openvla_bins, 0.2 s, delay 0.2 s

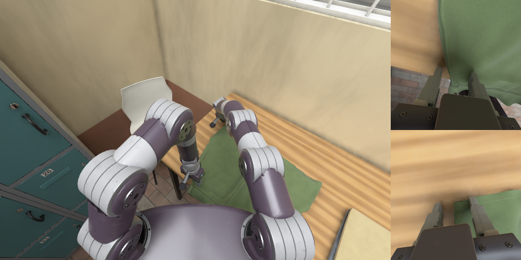R 192 -43 1015, 31 34 89, 76 48 -45, 50. L -6 239 804, 7 64 76, 84 38 -40, 49. Base. Camera 1612, 0 -60 -80

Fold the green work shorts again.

128 131 130 128 128 128 135 128 130 131 128 128 128 133 128 128 128
